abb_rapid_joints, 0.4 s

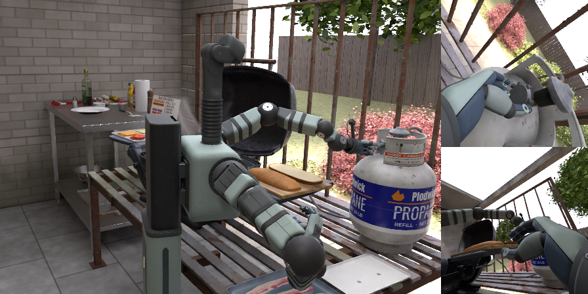R joints 48 75 72 126 -50 -43 -70, 315 -122 258, -11 99 0, 68 8 73, 26, tips 13 20 104, 17 59 105, 4 58 105, -11 59 102. L joints 117 12 54 68 39 33 84, 770 117 402, 90 -43 1, -39 -81 43, 30, tips 15 -10 105, 12 -68 105, 6 -36 59, -8 -34 53. Torso joints 590. Base. Camera -268 -1243 772, 26 94 -24, 96 -27 2
T_ROB_R: MoveAbsJ [48.5,75.3,71.8,125.5,-50.1,-42.6,-70.4], vmax, fine, tool0;
T_ROB_R: g_MoveTo 26.2;
T_ROB_R: Set_thumb [12.5,19.9,104.3];
T_ROB_R: Set_index [17.3,59.0,105.5];
T_ROB_R: Set_middle [3.7,58.4,105.2];
T_ROB_R: Set_ring [-10.7,59.0,102.3];
T_ROB_L: MoveAbsJ [117.1,11.9,53.6,67.9,38.7,33.4,83.6], vmax, fine, tool0;
T_ROB_L: g_MoveTo 29.7;
T_ROB_L: Set_thumb [14.9,-9.7,104.7];
T_ROB_L: Set_index [11.5,-67.8,105.0];
T_ROB_L: Set_middle [5.5,-36.1,58.9];
T_ROB_L: Set_ring [-8.1,-33.8,52.6];
Set_torso [589.8];
Set_base [0.0,0.0,0.0];

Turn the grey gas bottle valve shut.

T_ROB_R: MoveAbsJ [48.4,75.1,71.8,125.4,-50.2,-42.6,-70.5], vmax, fine, tool0;
T_ROB_R: g_MoveTo 26.4;
T_ROB_R: Set_thumb [12.4,20.1,104.3];
T_ROB_R: Set_index [17.2,59.0,105.5];
T_ROB_R: Set_middle [3.6,59.1,105.3];
T_ROB_R: Set_ring [-10.6,59.6,102.3];
T_ROB_L: MoveAbsJ [117.4,2.8,33.5,68.9,31.1,52.2,72.2], vmax, fine, tool0;
T_ROB_L: g_MoveTo 13.4;
T_ROB_L: Set_thumb [16.3,-56.5,85.6];
T_ROB_L: Set_index [19.5,-20.8,83.0];
T_ROB_L: Set_middle [5.5,-36.2,54.8];
T_ROB_L: Set_ring [-8.1,-33.8,50.6];
Set_torso [590.8];
